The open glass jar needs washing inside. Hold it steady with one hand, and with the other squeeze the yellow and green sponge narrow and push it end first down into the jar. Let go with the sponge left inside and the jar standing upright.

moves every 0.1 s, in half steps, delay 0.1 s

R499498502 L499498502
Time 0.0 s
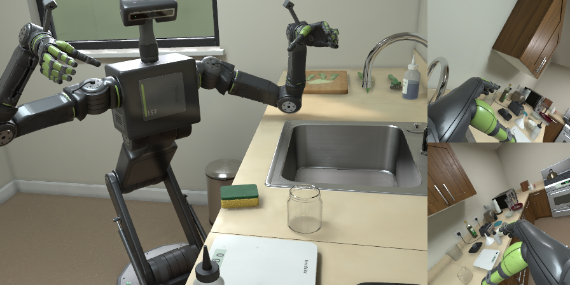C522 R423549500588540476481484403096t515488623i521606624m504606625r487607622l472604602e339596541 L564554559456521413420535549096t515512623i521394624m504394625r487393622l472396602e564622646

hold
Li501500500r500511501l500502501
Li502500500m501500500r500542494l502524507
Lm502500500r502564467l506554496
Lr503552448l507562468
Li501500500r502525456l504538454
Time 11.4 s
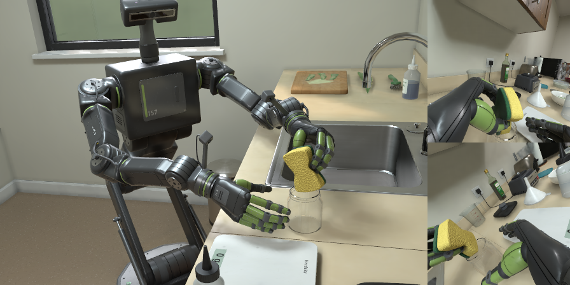C522 R525625462592534518519500402096t515488623i521606624m504606625r487607622l472604602e419622527 L544605467472557423429542557033t515483626i525434627m506436626r490459563l479461557e537616591

R541510512 Lt501487498i499506498m500506498r500499498l500499499
R549514514 Lt501485498i499507498m500507498r500499498l500499498
R548514513 Lt501484498i499508498r500500497l501499498
R539512511 Lt501483497m499508497r500500497l501499498
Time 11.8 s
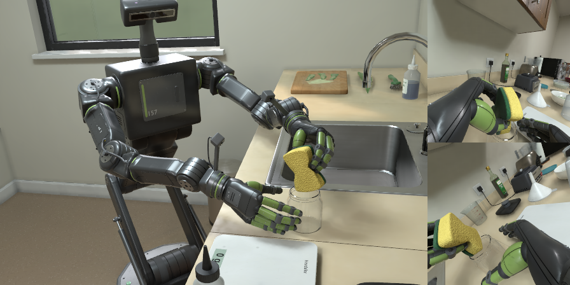C522 R533627464592534518519499402096t515488623i521606624m504606625r487607622l472604602e427620530 L544605467472557423429542557031t515481625i525435626m507436626r490459561l478460556e537616591

R530506510 Lt501485497m499507497l500499498
R524506511 Lt501488498i499506499m499506498r500499498
R516502509 Lt501490498i499505498m500505498
Lt500491499i499505499r500500501l501501501
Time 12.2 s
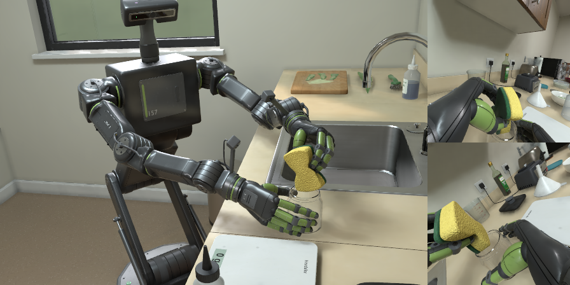C522 R541630465592534518519499402096t515488623i521606624m504606625r487607622l472604602e436616533 L544605467472557423429542557028t515479625i525435626m506437626r490459559l478459553e537616591

Li499504499r500500502
Lt501488498i499506499l501501502
R495496504t500511501i500489501m500488500r500488500l500491504 Ll500500501
Li499506498
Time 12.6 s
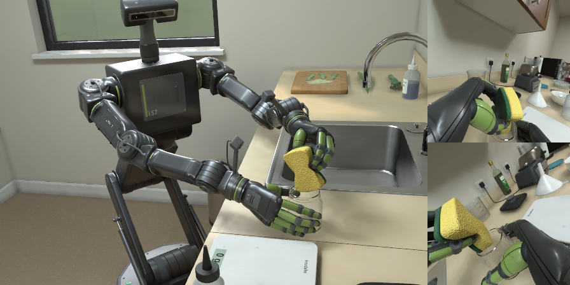C522 R542631466592534518519500402096t515488623i521606624m504606625r487607622l472604602e438615534 L544605467472557423429542557031t514482625i524435626m507436626r490458560l479460554e537616591

Rt500513501i500487501m500488500r500489500l500493504 Lt501488498
Rt500512500i500489500m500488500r500489500l501493503
Rt500512500i500489500m500488500r500488500l501487503 Lt501486498i499506499m499506498
Rt500504500i500501500m500493500r500493500l501490502 Lt501484497i499507498m499507497r500500498l500500498
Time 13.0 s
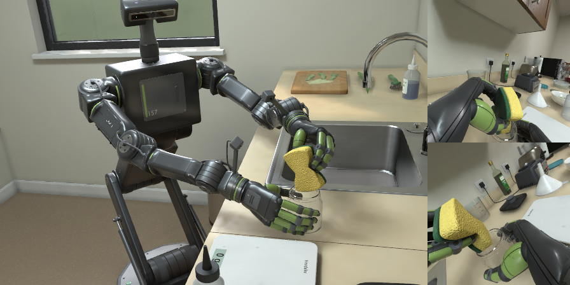C522 R542631465592534518519499402074t515502625i521591626m504592625r488592622l472595607e438615534 L544605467472557423429542557030t515481625i524435626m507436626r490458560l479460555e537616591

Rt500512501i500499501m500501500r500500499l500499501 Lt501483497i499508498m499508497
Rt501524500i500494501m500500499r500499500 Lt501484497r499499497l500499498
Rt501531498i500488500m500496499r500498500 Lm500507498l500499498
Rt501527498i499487500m500493500 Lt501486498
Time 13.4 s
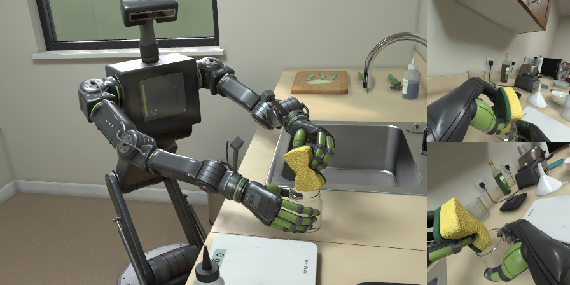C522 R542631466592534518519499402072t515504625i521591626m504591625r487590621l472589609e438615534 L544605468472557423429542557028t515479625i524436626m506437626r490458558l478459553e537616591

Ri499486500m500492500 Lt501487498i499506499m500506498
Rt500526498
Lt501489498i499505499m499505498l501500501
Lt501490498r500501502
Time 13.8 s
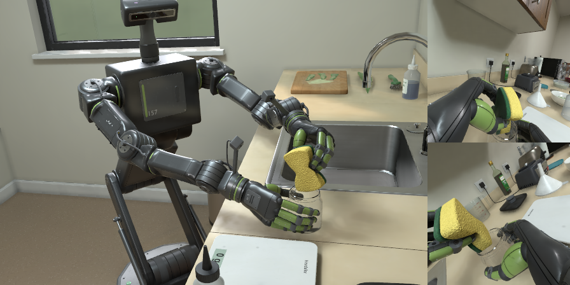C522 R542631465592534517519499402071t516505625i521591626m504591625r487590621l473589609e438615534 L544605468472557423429542557028t515479625i524435626m507437626r490457557l478459552e537616591

Lt500491499i500504499m500504499r500501503l501501503
Lt500491499r500501503
Lt501489498m500505498r500501503l500501503
R494496505 Lm499505498
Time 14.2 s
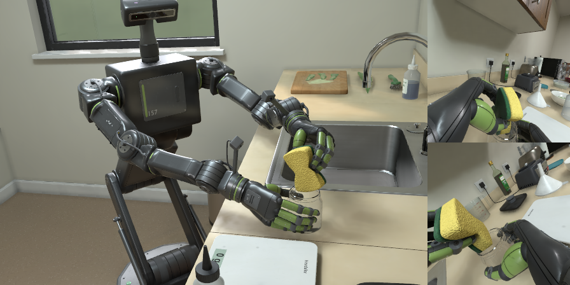C522 R542631465592534517519499402071t516505625i521591626m504591625r487590621l473589609e438615534 L544605468472557423429542557031t514482625i524435626m507436627r490459560l479460554e537616591

R494496505502500501500t499526498r501496500 Lt501489499
Lt501488498i499506498
Lt501485498i499507498m500507497r500499499l501500499
Lr500499498l501499498
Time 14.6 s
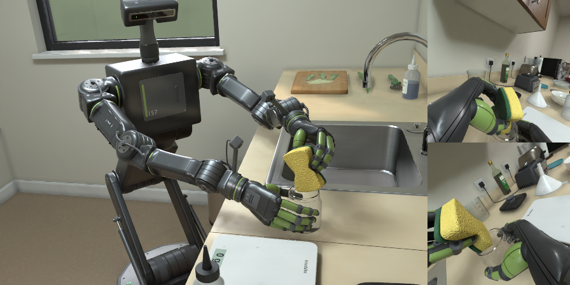C522 R542630466592534518519500402071t515505625i521590626m504591625r487591621l473589609e437616533 L544605467472557423429542557032t514482625i524435626m506436627r490459562l478460556e537616591

Lt501483497i499508498m500508497r500499497
L496496499l500499498
L492496497t501485497i499507498r500499497l500499498
L489494494t501486498m499506498
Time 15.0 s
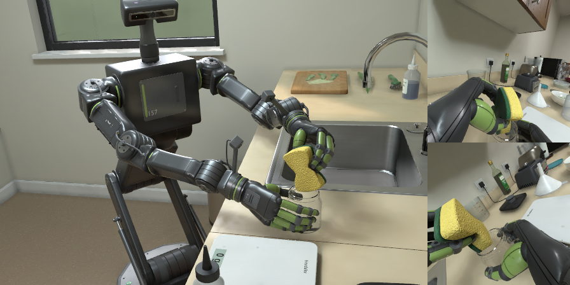C522 R542630466592534518519500402071t515505625i521590626m504591625r487591621l473589609e437616533 L544605467472557423429542557028t515480625i524436626m507437626r490458559l479459554e537615591

L490496493t501487498i499506499
L492506497t501488498i499505499
L497518500t501489498m500505498r500500501l501501501
L498524503t501490498i499505498r500501502
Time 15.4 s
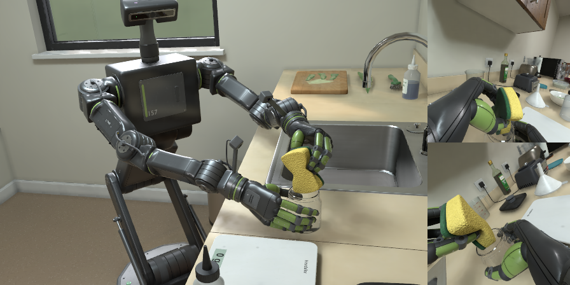C522 R542630466592534518519500402071t515505625i521590626m504591625r487591621l473589609e437616533 L542605466472557423429542557029t515480625i524435626m506437626r490457557l478458552e535615590

L498526503t501491499i499504499m500504499r500501503l501501502
L494514508505500506500t501489499i499505499l500501502
R495498504 L490502510512500514500t501486498i499506499m499506498
L487496511514500518500t501484497i499508498m499507497r500500499l500500499
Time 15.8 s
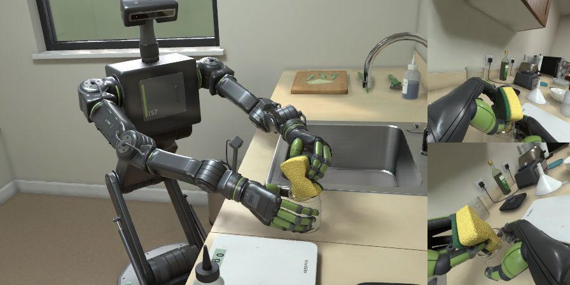C522 R542630466592534518519500402071t515505625i521590626m504591625r487591621l473589609e437616533 L542610466471557423428540557031t515482625i524435626m507436626r490458560l479460554e535618591

L487494511514500518500t501486497i499507498r500499498
L494496505519500519500t501488498i499506498m500506498
L501498498519500521500t502490498r499500500
L505498496521500523500t502489498r500501501
